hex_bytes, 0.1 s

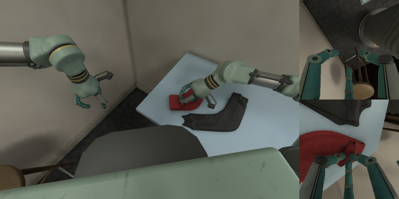R 165 505 340, -57 82 3, -82 -57 4, 10, tips 0 -19 145, 9 4 145, -9 4 145. L -227 433 276, -1 100 0, 86 0 -52, 60, tips 0 38 147, 33 -19 147, -33 -19 147. Base. Head -8 56. Camera 1364, 0 83 56, 100 0 0

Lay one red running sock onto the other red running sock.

7FC7D37DB8008008008A68007E67FE81A8137FE7E580D7FF800800800800800800941800800800800800800800800800800800800800800
